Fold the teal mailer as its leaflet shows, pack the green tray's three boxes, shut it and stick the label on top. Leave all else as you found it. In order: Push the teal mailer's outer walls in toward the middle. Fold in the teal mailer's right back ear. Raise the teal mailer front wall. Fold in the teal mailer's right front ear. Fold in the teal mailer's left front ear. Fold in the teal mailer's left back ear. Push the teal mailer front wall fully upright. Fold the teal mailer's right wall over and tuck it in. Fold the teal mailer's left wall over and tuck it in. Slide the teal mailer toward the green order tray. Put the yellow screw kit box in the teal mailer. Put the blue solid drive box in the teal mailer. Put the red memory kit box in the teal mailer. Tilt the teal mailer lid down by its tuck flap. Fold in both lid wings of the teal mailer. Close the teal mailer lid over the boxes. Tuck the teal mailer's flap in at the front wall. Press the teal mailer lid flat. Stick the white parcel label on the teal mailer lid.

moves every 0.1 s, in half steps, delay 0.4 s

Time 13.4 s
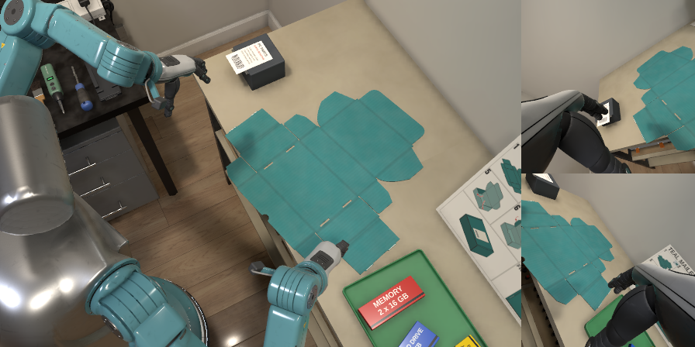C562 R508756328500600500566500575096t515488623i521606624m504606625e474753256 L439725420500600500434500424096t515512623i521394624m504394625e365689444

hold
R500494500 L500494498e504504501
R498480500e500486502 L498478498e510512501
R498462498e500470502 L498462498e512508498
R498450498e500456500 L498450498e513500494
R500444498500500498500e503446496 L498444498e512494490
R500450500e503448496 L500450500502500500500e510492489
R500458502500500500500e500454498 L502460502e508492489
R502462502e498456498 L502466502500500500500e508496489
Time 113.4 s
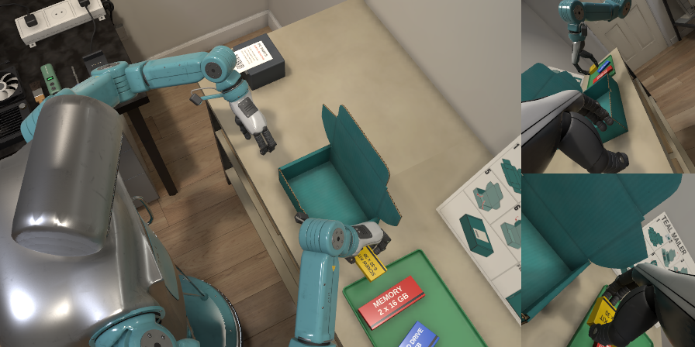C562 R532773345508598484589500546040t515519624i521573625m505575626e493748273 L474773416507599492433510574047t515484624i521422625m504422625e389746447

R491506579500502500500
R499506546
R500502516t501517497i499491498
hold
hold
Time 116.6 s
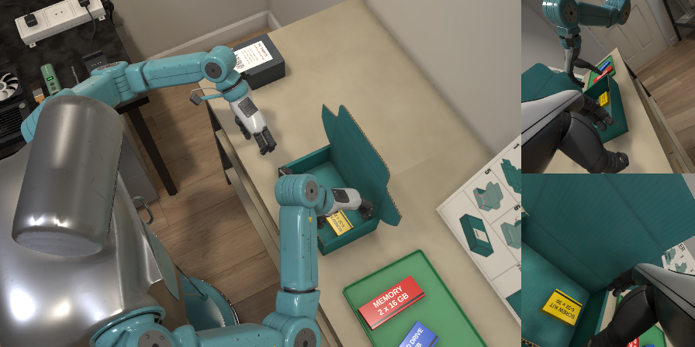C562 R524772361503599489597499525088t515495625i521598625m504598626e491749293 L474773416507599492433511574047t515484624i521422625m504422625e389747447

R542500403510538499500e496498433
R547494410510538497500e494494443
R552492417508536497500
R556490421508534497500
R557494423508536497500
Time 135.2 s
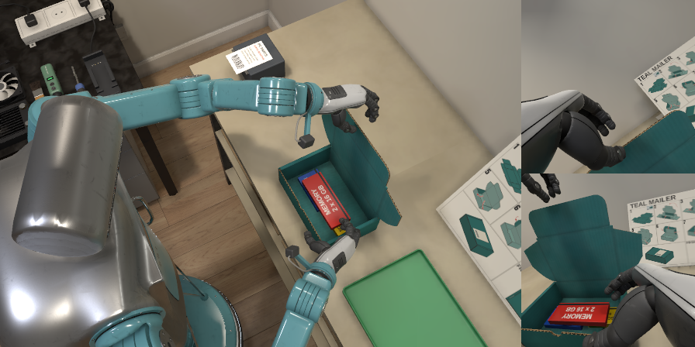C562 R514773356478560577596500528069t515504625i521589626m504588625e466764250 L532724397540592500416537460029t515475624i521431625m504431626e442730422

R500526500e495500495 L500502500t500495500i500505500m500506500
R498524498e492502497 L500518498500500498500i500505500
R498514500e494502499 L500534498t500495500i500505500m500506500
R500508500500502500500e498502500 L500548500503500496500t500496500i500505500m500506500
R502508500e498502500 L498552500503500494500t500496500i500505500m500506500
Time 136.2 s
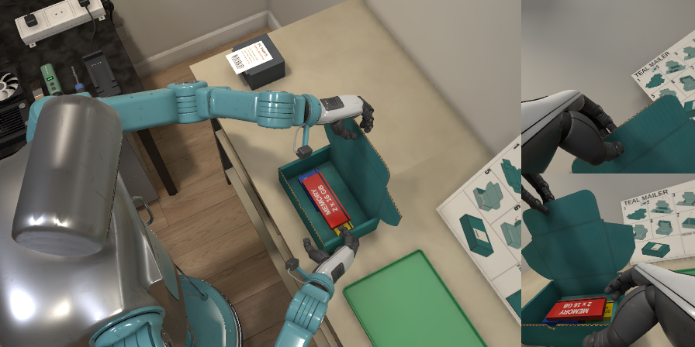C562 R514778354478557579596500527069t515504625i521589626m504588625e463764248 L532733397543590501417540461012t516468624i521439626m504442626e438737423

L489506494512500475500t501493498i500505498m500502498
Rt500501500 L485508492514500470500t502478491i499515493m500506496
L485510492515500468500t505465481i498525486m501511493
Rm498501500 L487510492515500466500t505462478i497525485m501512493
L487510494517500466500i497525486m501513493e463534505
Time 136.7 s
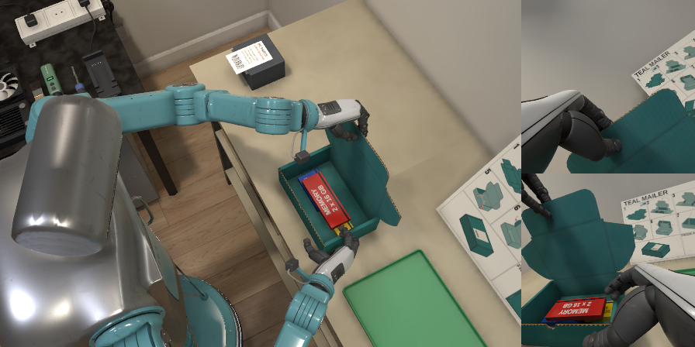C562 R514778354479557579596499527069t515504625i521589626m505588625e463764248 L531735397547588503419545462002t515464625i521446627m504448626e436739423

Rm497502500 L485512494517500466500t505464480e461534503
L483516493515500466500e460536498
L483518493515498466500e458536494
L485522494517498466500
L486530496517500468500
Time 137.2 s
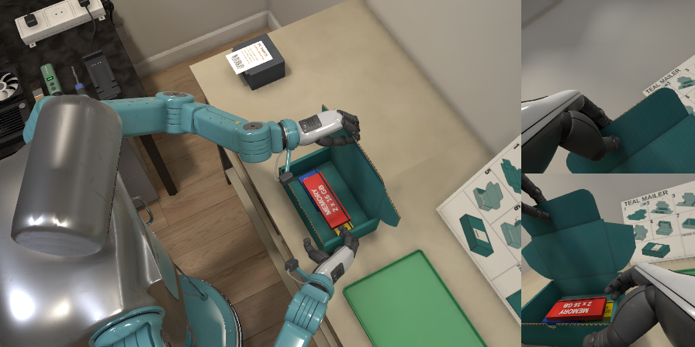C562 R514778354479557579596499527068t515505625i521589626m505588625e463764248 L528736395570570514436570469000t516461623i521448625m506449625e427749425

L486538496514500472500
L488548496512498473500
L490552497511498477500t505466481m504515492
Rm498500500 L494540499508500487500
hold
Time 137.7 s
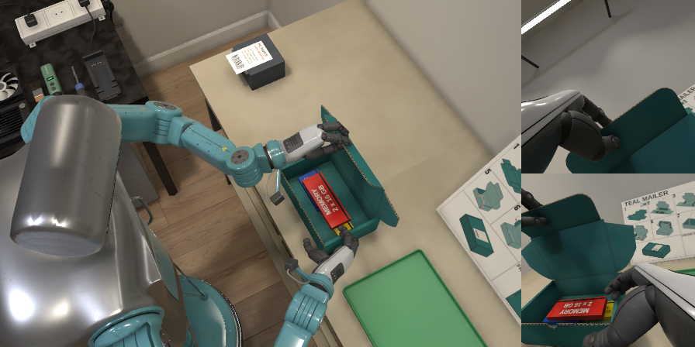C562 R513778354478557579596499527069t515505625i521589626m504589625e463764248 L524738393587544522460590481000t515460623i521448625m501449625e417757423

hold
hold
L502524498500500500500t502481492i499513494m501508496
L499538496501500496500t500499500i500501500m500501500
L500544498500500498500t500501500i499499500m500499500
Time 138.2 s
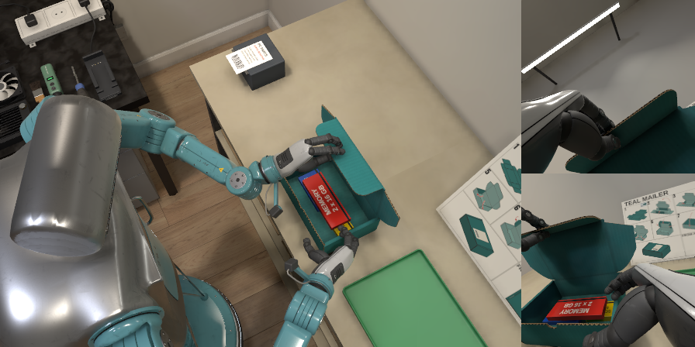C562 R514778354479557579596499527068t515505625i521589626m504589625e463764248 L521744392593526525476597489000t515460623i521449625m504449625e412762420

L504546499t500501500i498498500m500499500
L508542501t500501499i499500499m500501498
L508536501t500501499i500500498m500503497
Rm498500500 L508508503497500510500t501506499i500494498m501498497
R502504498 L504476503492500515500t501512499i500487498m501493497e503494510
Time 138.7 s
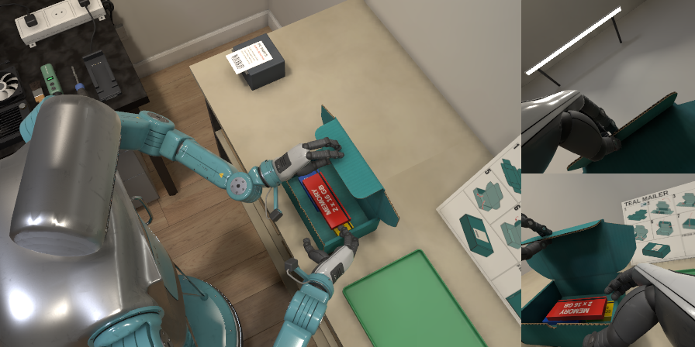C562 R513778354479557579596499527069t515505625i521589626m504589625e463764248 L520748391594522526480597490002t515463624i522446626m503444627e411763419

R502488498 L498454500489500519500t501513500i499485499m501494496
R505468497 L492444499491500521500t500506501i499487500m501494497
R517452492496502501500 L479444493489500523500t500500501i499494501m501499499
R530450486492502499500m501500500 L469448491486500524500i500502501m500501501
R541448484490504499500m502500500 L469458502484502524500
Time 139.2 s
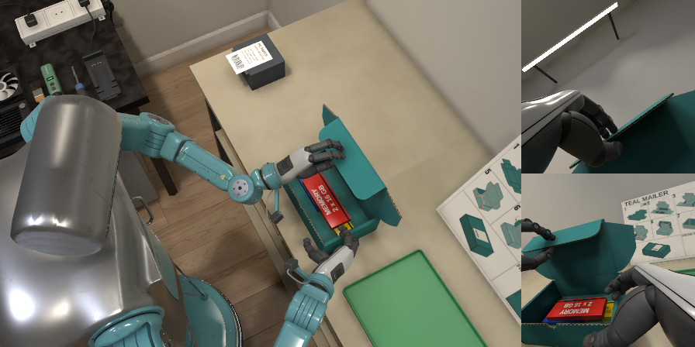C562 R514778354478557579596499527068t515505625i521589626m504589625e463764248 L521751392593527525475596488019t515470624i521438624m503435626e411763419

R547446481490504499500 L473468516484502524500i501505500e506480527
R550446479490504497500 L475474535480504523500e503474539
R551446479490504497500 L475478547474504525500e495472546
R553448483490504499500 L476478553472504524500
R554448488490504499500 L480482554472504524500
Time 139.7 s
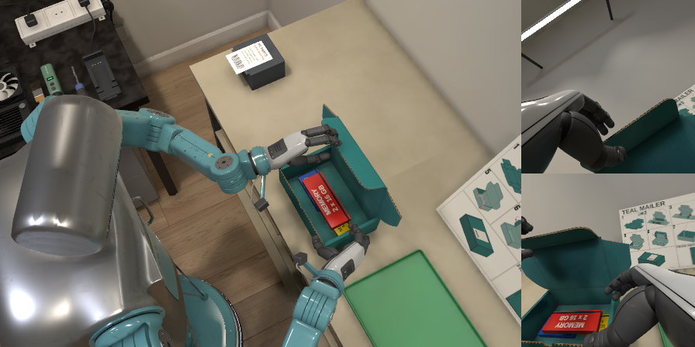C562 R519767351480561577597500525068t515505625i521589626m503589625e470761248 L515738390585549520456587477031t516476624i521429625m504430625e412761422

R557454496490504497500 L486488557472504524500
R561458509490504497500 L490492557471504522500
R564466521492504499500 L496500558471502520500
R562472529492504499500 L503506561469500520500
R555480528494502497500 L509510562467500518500e486472528
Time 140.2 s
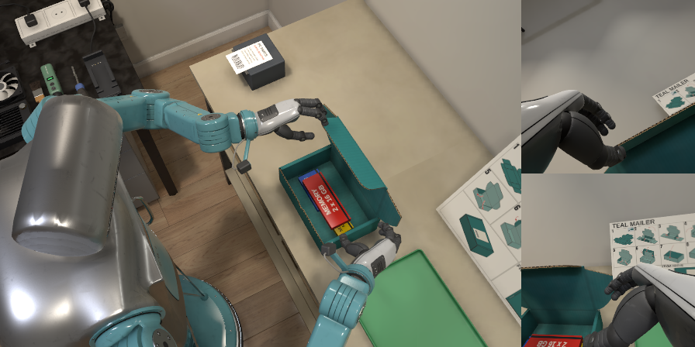C562 R533753347484568572598501522068t515505625i521589626m504589625e483752250 L508733402573569504438568462029t516475625i521431625m504431625e411754433

R543486524494502497500 L514514561467500518500
R526494516 L516520559467500518500
R513502508 L518522555467498516500
R504510503 L519528547467496516500
R500514500 L521536537467494516500
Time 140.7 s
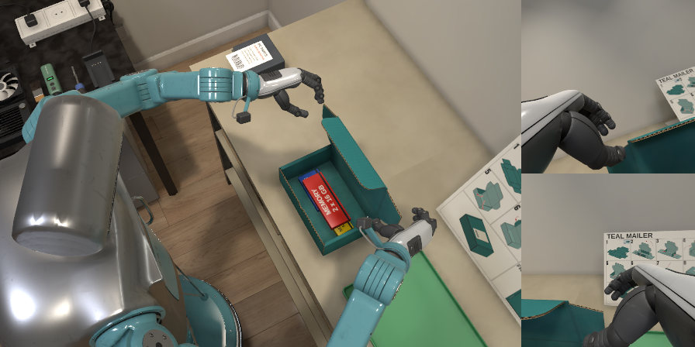C562 R550745352487573567598500519068t515505625i521589626m504589625e494745262 L507733417559579482426543448029t516475625i521431625m504431625e407746442

L526542528470492514500
L527544520472490512500
L517528510483494508500
L506510503493498503500
R500500500 L500500500
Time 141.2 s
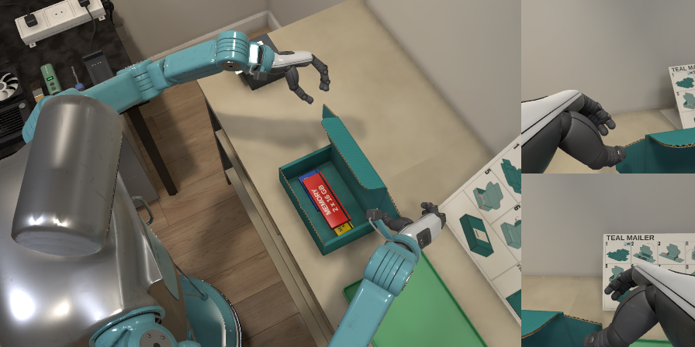C562 R553746354488574566598500518068t515505625i521589626m504589625e496744265 L512740429547578459423513437029t516475625i521431625m504431625e407743444

hold
Rt500502500i500499500m500497500 Lt499497500i500501501m500502501
Rt500504500i500497500m500495500 L500502500t499495500i500504501m500504501
R500500498m500495500 L502504498500498500500i500504500m500505500
Rt500504500i500497500m500495500 L506518489500496500500t500495500i500506500m500506500
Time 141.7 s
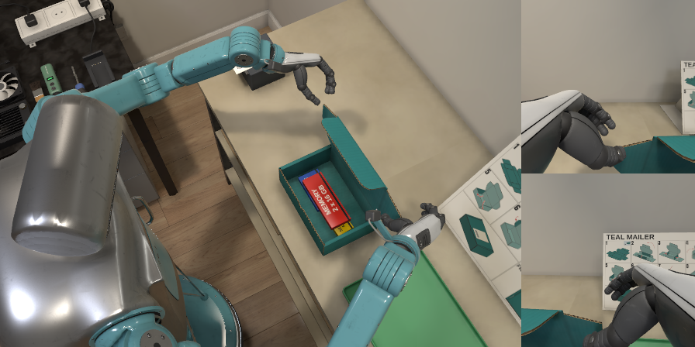C562 R553746354488574566598500518068t515505625i521589626m504589625e495744265 L515746431545574450426500433029t516475625i521431625m504431625e410744442

R498504500500502500500t500504500i500496500m500495500 L509532481500492500500t500495500i500507500m500506500
R495518507500504500500m500495500 L509540477500490500500m500505500
R490532517500508500500t500504500i500496500m500495500 L509538479500492500500t500495500i500507500m500506500
R489538523500510500500t500504500i500496500m500495500 L506524487t500495500i500507500m500506500
R487538520500508500500t500504500i500496500m500495500 L503510494500498500500t500495500i500507500m500506500
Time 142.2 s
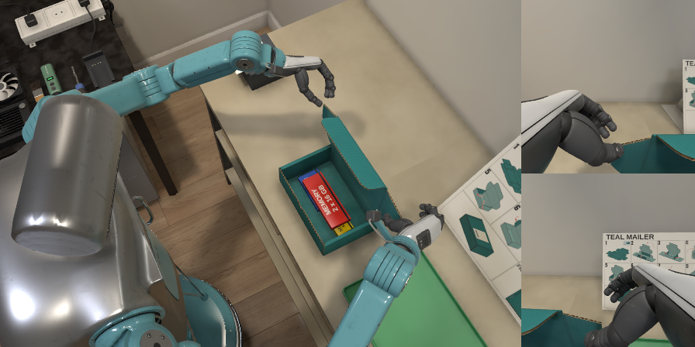C562 R553746354488574566598500518060t515509625i521585626m504583625e495744265 L516749430546574451427500432018t515470625i521436626m504437626e410745441

R492524513500506500500t500504500i500495500m500495500 Lt500495500i500507500m500506500
R497510506t500504500i500495500m500495500 Lt500499499i500503499m500502499
Rt500504500i500494500m500495500 Lt502485494i499511495m501506496
R498502500500502500500t500504500i500494500m500495500 L498500500500498500500t504471486i498518490m501511494
R488500496500516500500t500504500i500494500m500495500 L491500493500486500500t506460478i497522486m501513493
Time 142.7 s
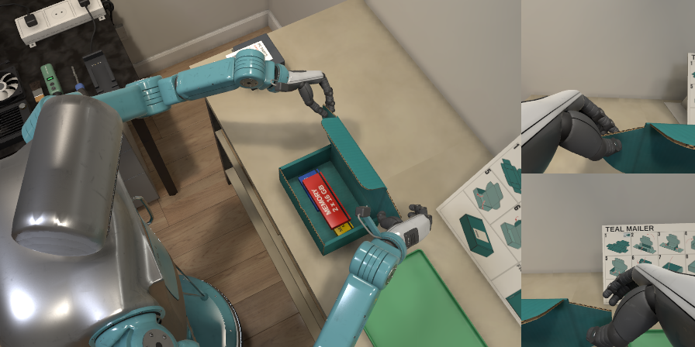C562 R551754358492574567599500511048t516515625i521579626m504575625e492749267 L518755427548574453431500428003t515463625i522446626m504444626e411749437

R479500493500530500500t500505500i500493500m500495500 L484500488500472500500
R469500493500538500500t500505500i500493500m500495500 L477500478500464500500i498523486m501514493
R462500499498538500500t499505500i500493500m500495500 L476500470500462500500t507464480
R457502506498538500500t499505500i500493500m500500499 L479500463500464500500m502515492
R454502514500534500500t500506500i500493500m500501500e482520540 L482500457500468500500e519518464
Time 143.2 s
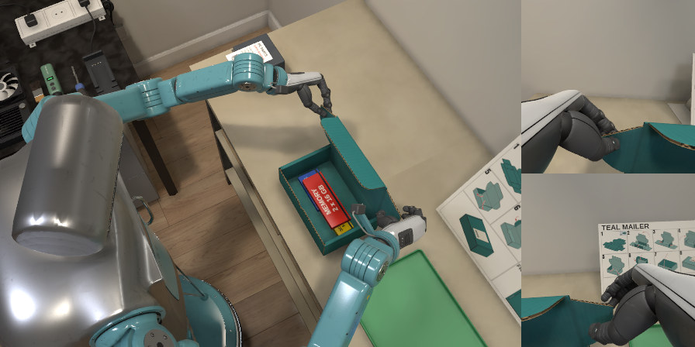C562 R549755358498574567600500503034t516520625i521571626m504568625e491750268 L517755426551574457436500424000t514460623i521450625m504446625e410750437

R456500522500526500500t500506500i500493500 L490500454500474500500
R464498527500518500500t500506500i500493500 L498500457500482500500
R479500519t500506500i500493500 L502500472498490500500
R493500507500502502500t500506499i500496499
Rt500506500i500498499
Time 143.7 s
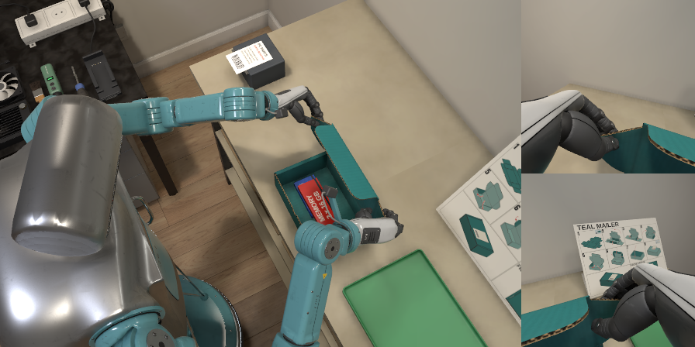C562 R540755359520574564595500470021t515528625i521560626m504567626e485757275 L512755418562574475462501407000t513460623i521451624m502445626e412757428

Rt500505500
Rt501513495i499489496m500494498
R490502488500502500500t501506498i499494498m500497499 L486502482500504502500t504480492i499512494m502508496
R470504467500506500500t500498500i500500501m500501500 L462506452500512502500t499500500i500501500m500501500
R456504451498510500500t500496501i500504501m500504501 L456506441500516500500t500501500i500499500m500499500
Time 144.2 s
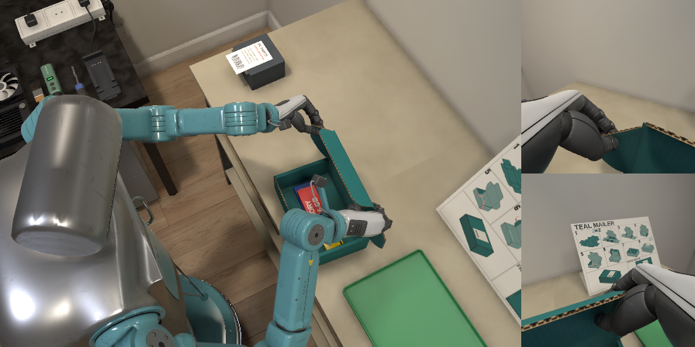C562 R536755362523574563594500465010t515535625i522555626m504567626e483759281 L512755413564574479468500405000t513460623i521450625m502445625e415758423

R451506447498512500500t501495501i500504501m500504501e477516462 L474504456500514500500t500502500i499499500m499498500
R459506462t501496500i500503499m500504500e482512469 L492502473500512500500t500502499i499499499m500498499
R474504486500498500500t501496500i500503500m500504500 L499502478500512500500t500502499i500498499m500498499
R483502506498492502500t500490499i500513499m500508499 L501502476500516500500t501509500i500489500m501492499
R486502514498488502500t500490500i500516499 L506500475500518500500t502513501i500483500m501486499e503494508
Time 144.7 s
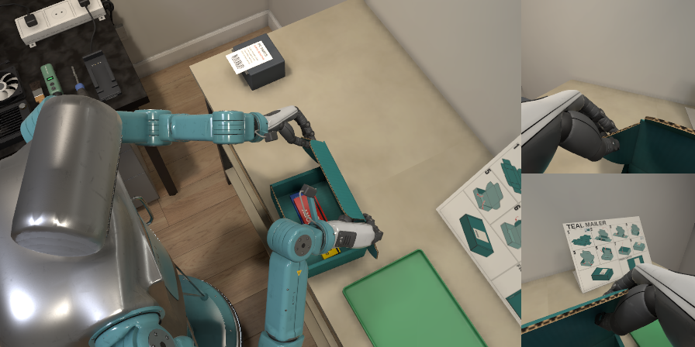C562 R530755354526574562592500461011t514535625i521555626m504567626e481761277 L505755405562574474461500408001t513462624i521448625m502444626e412761422

R487500518500484500500t500493500i500513499m500506500 L510500475500518500500t502511501i500486501m503486499
R487500522500482500500t500498500i500504500m500503500 L516500476498518502500m503490500
R490500527500482500500t500504500 L514500484498518500500m502499501
R494500529500482500500t501511498i499494499m500496499 L507498495500516500500m500503501
R499500522500482500500t501518496i499490498m500493499 L494500511500518500500m500505500
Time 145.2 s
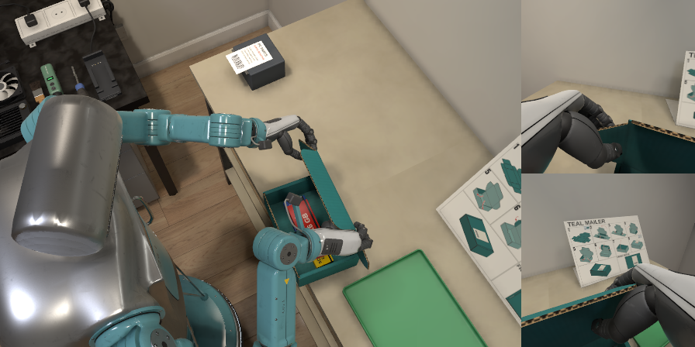C562 R523756353523574563594500465033t515525624i521569625m504576625e478763273 L506756398558574466448501414022t514472624i521436625m502432625e411761423

R501500510500484500500t501513496i499493498m500494499 L482500526500524500500
R503502490502482500500t500505499i500497500m500497500 L476502541500530500500m500502500
R505502468500478500500t500498501i500501501 L480500552500534500500
R511500453500472500500t499495502e508474416 L492500555500536500500
R520500448500466500500t500495502i500501501 L504498555500534500500
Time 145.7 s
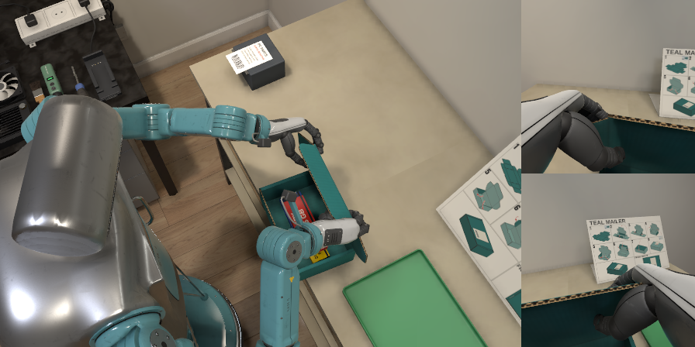C562 R521756359513575565598500481018t516536622i521564624m504574625e479762273 L507756396551574456435500424030t514476624i521431625m504429625e411759426

R529500452500464500500t499488502i501504501m500497501 L512496556500530498500
R540498459500464500500i501504501 L514496557501526494500
R545496466502468498500i500503500 L517494551499524490500
R549494467503474496500 L525496540496522487500
R548494475507476495500 L531498527492522485500
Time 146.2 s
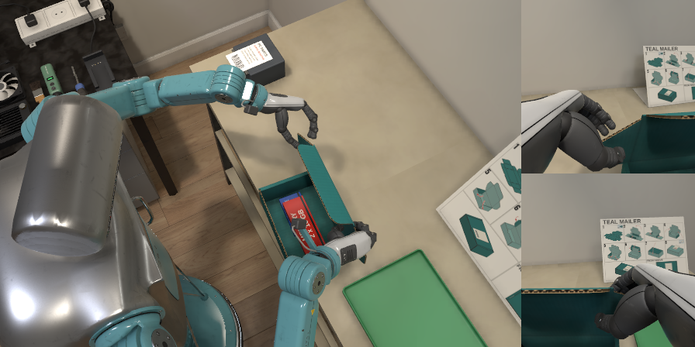C562 R524756350496575566600500506019t516535623i521566625m504572625e481757257 L504756409535575444415500448029t514476624i521431625m504431625e401752440

R546496486511478494500 L534500515490522484500
R540498500515478492500 L534502501488522486500
R535500511519478495500 L534502487488524486500
R525502522519478497500 L527502482491520491500
R516502533518476499500 L512502490495510495500
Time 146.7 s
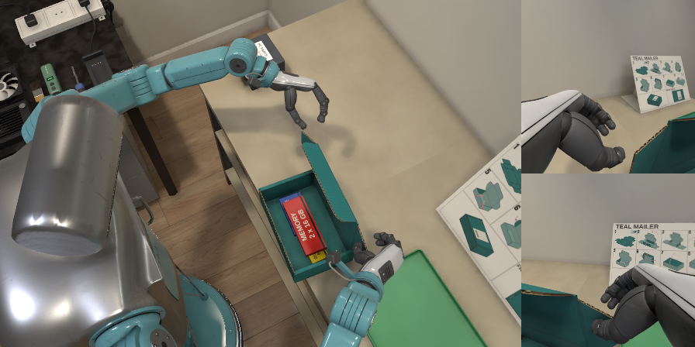C562 R535755342481573566595496532029t515525624i521569625m504569626e484747244 L510755420529569434406508467029t515476624i521431625m504431625e403747443

R508502529514480500500t501500500
hold
L500500500
R500500500
hold
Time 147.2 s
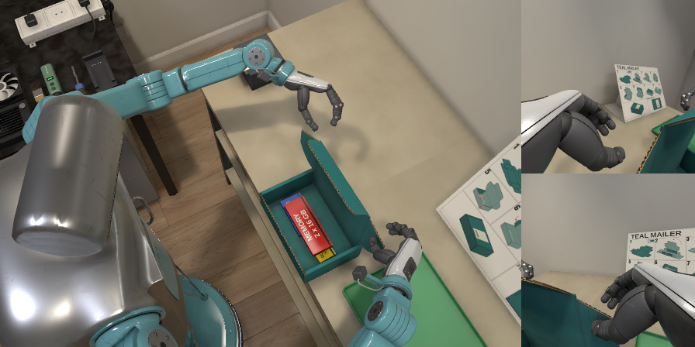C562 R542755347468562572586487550029t515524624i521569625m504569626e487747249 L516755417524561424403514481029t515476624i521431625m504431625e412747439

R498500500498502500500 L498488500502492502500
R497500495494506501500t499501500 L494464497505480507500e478484523
R497500493492510503500 L488448496507470509500
R497500493492512503500 L487444494507466509500
R497502493490512503500 L485454494505466509500
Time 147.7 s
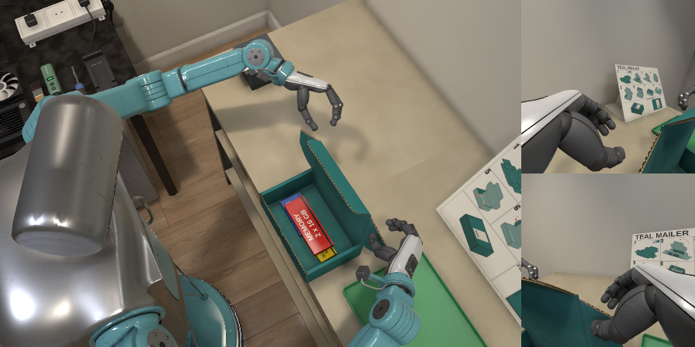C562 R542755348467561572585486551030t516524624i521569625m504569626e488747251 L516754417524561425403514480029t515476624i521431625m504431625e411747439

R497500493490512503500 L481466493503470508500
R497498493492512503500 L471480492503472508500
R497500493492512503500 L457490490503470510500
R495500493490512503500 L453498489503470510500
R495500493490510503500 L459506488501472510500
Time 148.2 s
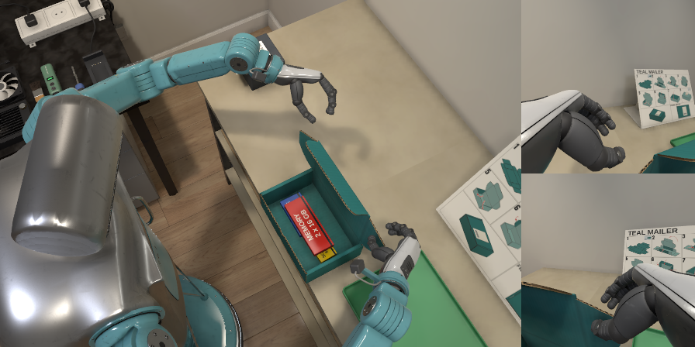C562 R542755346472567569590492544029t515525624i521569625m504569626e488746249 L513743416538567437411509455029t515476624i521431625m504431625e407743445

R497500493490510503500 L469516491501474510500
R499500494489512505500 L481530493501474510500
R499498496493510503500 L491528495501480508500
R498500498 L496516497
hold
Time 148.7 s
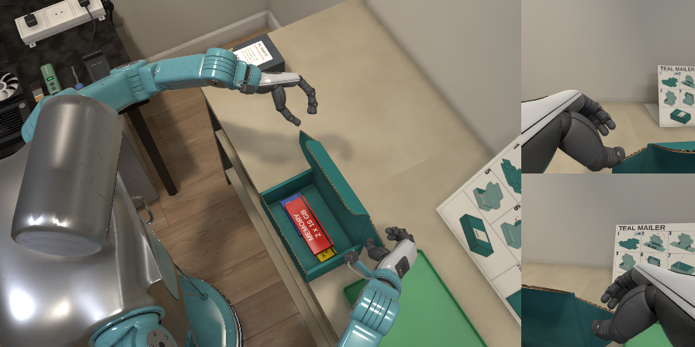C562 R541755344478572566594497534029t515525624i521569625m504569626e488745247 L503742414548572450426503433029t515476624i521431625m504431625e402744445

R500500500498500500500 L500500500500500500500
hold
hold
Rt500505500i500495500m500494500 L505516491500502500500t501496500i500505500m500505500
R498500498 L511534481500506500500
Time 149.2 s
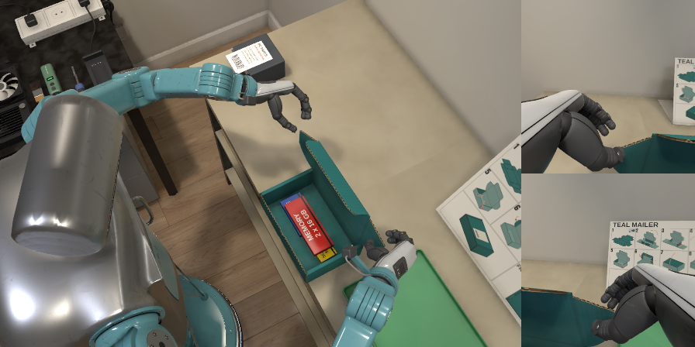C562 R541755343480574564596500529029t515525624i521569625m504569626e488744247 L501746414550574456434500425029t515476624i521431625m504431625e402747443

R499500496m500494500 L514544476500506500500i500505500m500505500
R499500496500498500500t500504500i500495500m500494500e501492490 L511540479500506500500t500497501i500505500m500505500e497512490
Rt500504500i500495500m500494500 L506524487t500497501i500505500m500505500e498506498
Ri500495500m500494499 L503508496t500497500i500505500m500505500
Rt500504500i500495500m500494499 Lt500494500i500505500m500505500
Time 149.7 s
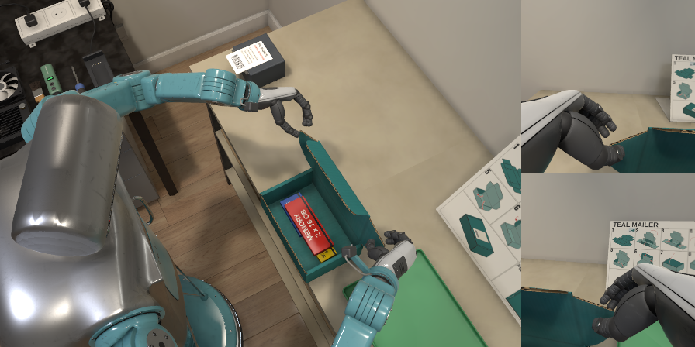C562 R540755343481575564596500529020t515529624i521565625m504564626e488744247 L502751411549574455432500427022t515473624i521436625m504435625e402749442

Rt500504500i500495500m500494500 Lt500494500i500505500m500505500
Rt500504500i500495500 Li500506500m500505500
Rt500504500i500495500m500495500 Lt500495500i500506500m500506500
Rt500501500i500495500m500499500 Lt500494500i500505500m500505500
Rt501508497i500495498m500497498 Lt500494500
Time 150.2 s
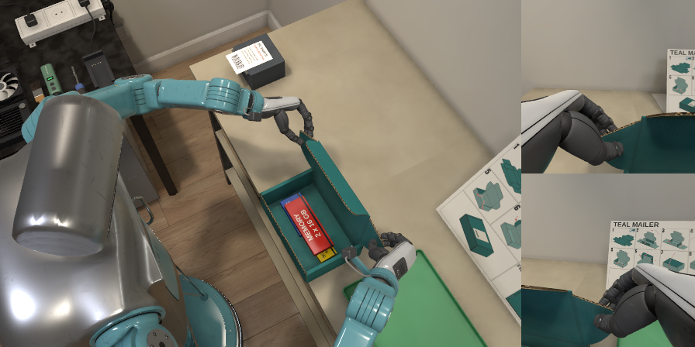C562 R540755343480575564595500530008t515534624i521558625m504556625e489743246 L504755409548574454431500428010t515468625i521442626m504442626e402751440

Rt503523490i499487493m500492495 Lt500492497i499506498m500503498
Rt505535482i498480488m501487493 Lt502477490i498515493m501508495
Rt505536480i498479487m501486492 Lt504465481i498524487m501513492
Ri498479488 Lt505462478i498526485m501514492
R500498498500504500500m499486492 L498500500500498500500t506462478i500527485m500514492
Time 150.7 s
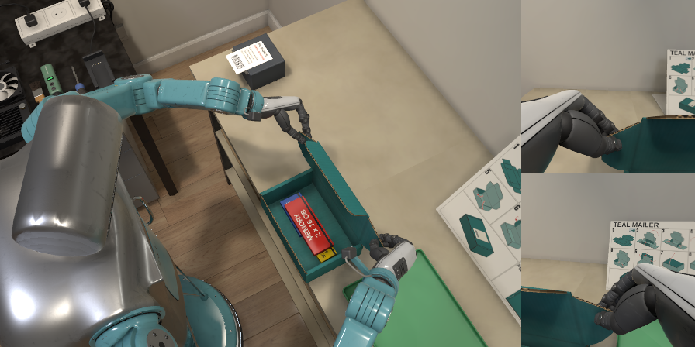C562 R540755343480575564595500530000t515537624i521551625m504553626e489743246 L503755409548574454431500428000t515463626i521448626m504447627e402751440

R495498495500516500500 L493500495500492500500
R487500492500528500500m501485492 L488500488500484500500i497526485
R483500492500534500500 L490500488500480500500
R485500494502534500500 L493500493500480500500
R486500498502530500500 L497500495500480500500
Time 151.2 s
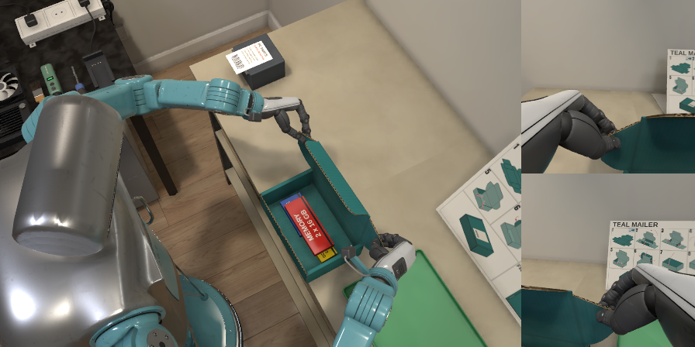C562 R540755343482575564596500528000t515540623i521550624m504553625e489743246 L503755409549574454431500427000t515460624i521450625m504448625e402751440

R486500498500526502500 L497500495500478500500
R486500500500522502500 L497500495500474500500
R486500502500522500500 L499500496500472500500
R481502507500526500500 L498500498500480500500
R478502511500528502500m503484491
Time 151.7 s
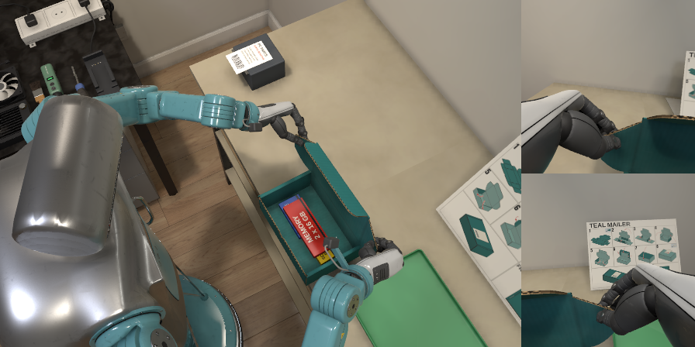C562 R537755341501574567600499500000t514540623i521550624m502553625e485748246 L502755407556574464446500416000t516460624i521450625m505448625e404754436

R484502512500518502500
R493502509
R495502505500500500500
hold
hold
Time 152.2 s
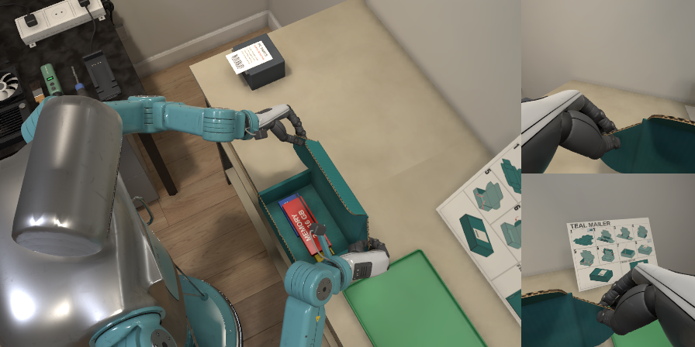C562 R533755342515574565597500477000t514540623i521551624m503553626e483754253 L501755407561574473460500408000t515460624i522450625m505447626e409757430

R484502514500512502500 L497502490498488500500m500516491
R473500522500526502500 L494500485498476500500
R476500539502528500500 L504500488500474500500e531504470
R490500553502524500500 L517500496500478500500e534496475
R503502563500516500500 L529502506500482500500e531494480
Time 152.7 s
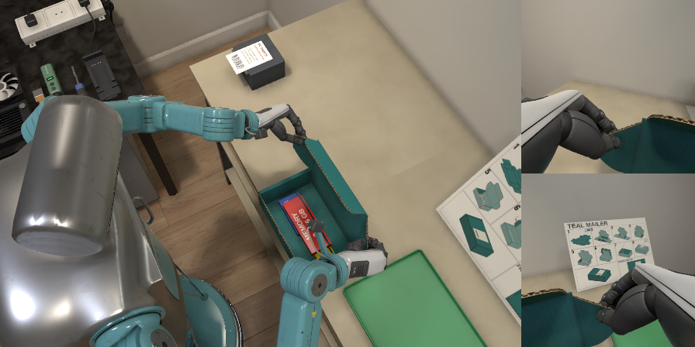C562 R533755342517575564597500474000t515540623i521551624m505553626e483755255 L501755407562575474461500408000t515460624i521450625m505447626e408757430

R511502566500510500500i498476487m500488493 L536502515498488500500e526492488
R516502561 L537502522e518490499
R518504557 L535504523
R514506544m500490494 L528504518i497528484m501512493
R508506531 L521504511
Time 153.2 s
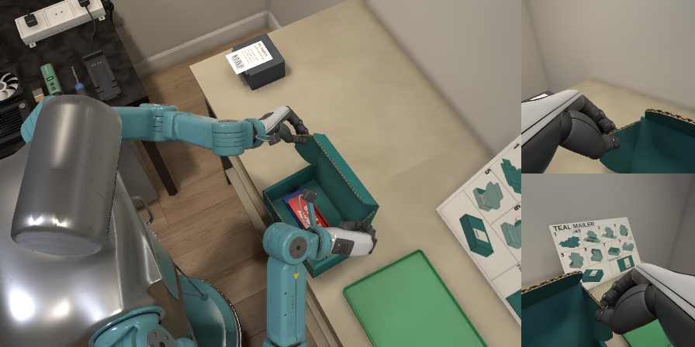C562 R531754352532574559588500453000t518539623i521553625m505549624e483759273 L504754408566574488482501402000t515460624i521449626m504448625e416758424

R503504521 L514504504
Rt498536480
hold
hold
R489506505502492502500 L496506487
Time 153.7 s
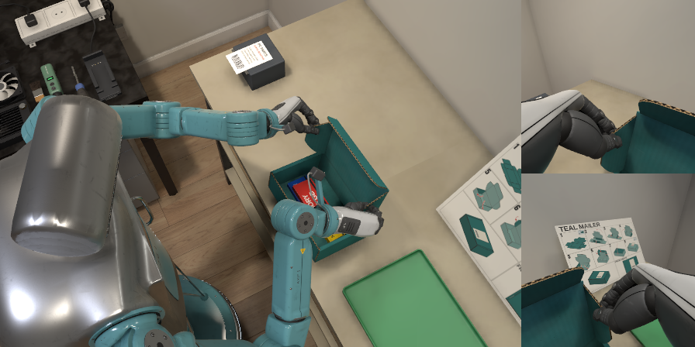C562 R536755361533574558587499451000t520539624i521552624m508550624e485757284 L510754414566575489484500401000t518460624i521448626m507450624e418755425

R482510499502490502500e499504480 L489508480
R478512497502490502500 L485512476
R480512497500490502500 L485514476500506500500
R482514497500490502500 L487514476
R482516497500490502500 L487516476
R488514500
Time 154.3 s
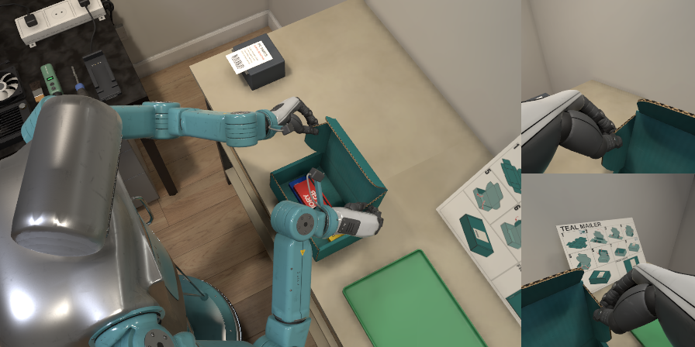C562 R535755360532574559588499452000t520539624i521552624m508550624e485757282 L509755413566574489484500401000t518461624i521448626m507450624e418756424

L500512486
Rt499536480i498477488
Lt501462478m497512494
R499508508499492504500t498528487i499483492m497491495 L504510488497508504500t500470485i498522489m497510495
R498506502499482504500t499510497i499494498m499497499 L499506492497518504500t500489496i499508497m499503498
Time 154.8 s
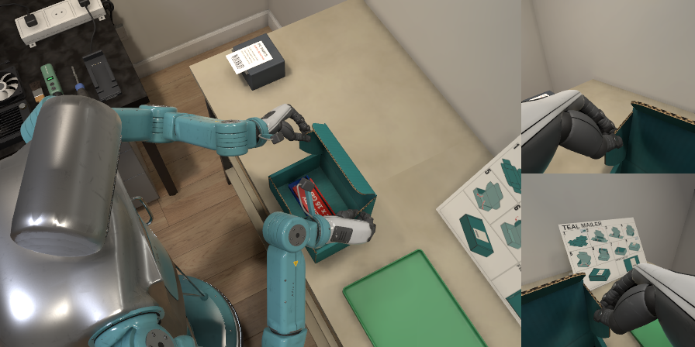C562 R531756357531574560590499456000t518538624i521552624m508550624e484759278 L504756410567574490484501401000t519461624i521448626m508450624e415758424

R494504497499474504500t501500500i499500500m501501500 L493504493497526504500t500501500i500499500m500499500e474494529
R490504501500476502500t501499500i501501500m502502500 L494504487498524502500t500501500e478494525
R486502510500482502500t501499499i501502499m501503500 L499502482498518502500t500501499i500499499m501497500
R484502516500484502500t500499499i500502499m501503500 L501502478498516502500t499502500i500500499m501497500
R483502518500482500500t498496499i500506500m501507500 L504502474498518500500t498504500i500494499m501494500
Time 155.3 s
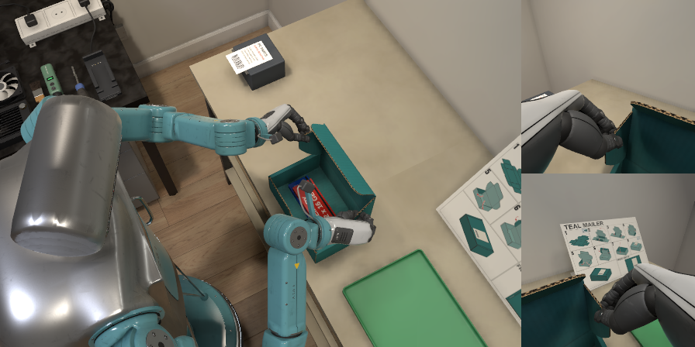C562 R531756357528574561591499459000t517538624i520552625m506550624e484759276 L504756410566574488480501402000t519461624i521447626m505451624e414758424

R480502523500480500500t496490500i500512500m499511500 L508502471500520500500t496510499i500489498m501489500
R482502530500478502500t494488500i501514500m498511500 L513502467500522500500t494513499i500488497m499489500
R487504535500476502500t494490499i501511499m498508500 L521502469498522500500t493512498i500492497m497491500
R493502531500478500500t497497500i501507499 L520502475498522500500t496506500i500496498
R497500520500480500500t500502500m499502500e511488492 L512500486500520500500t499499500i501500499
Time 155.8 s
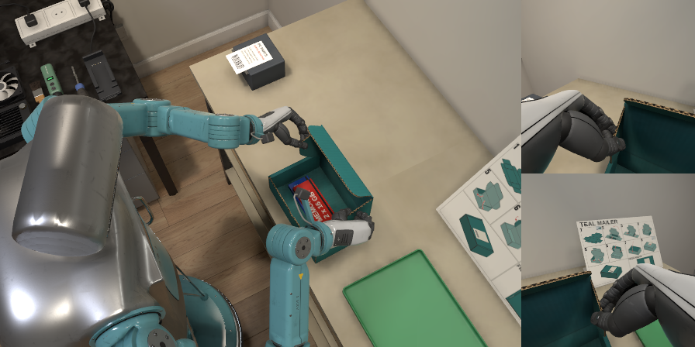C562 R528756358518574565596500473010t520533624i520559625m508556625e484758271 L503756406563574477466500406010t521467625i521439627m508445625e411758428

R500500502500482500500i500499500m498501500 L502500500500518500500t501496501i501502500m498499500
R505502479500478500500i500497500 L488502516500522500500i501503500
R510502461500474500500i500496501 L475502531500528500500i500504501
R521502454500468500500i500496501 L473502545500532500500
R531502454500464500500i500497501 L480500552500536500500i500503501
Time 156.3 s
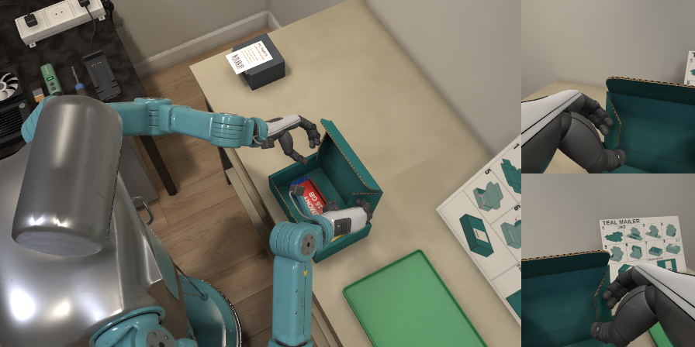C562 R524756365506574567600500491034t514522624i521575624m506568625e486757272 L506756399558574466450500414035t514479624i521426624m505432625e412757428

R540500459500464500500i500497500 L494500556500536500500i500502501
R547496468500466500500i500498500 L504498557500532498500e469454548
R550496473503472496500 L508496558501528494500
R550494475507476491500 L508494558503524490500
R547494482512476490500 L515494549502524486500
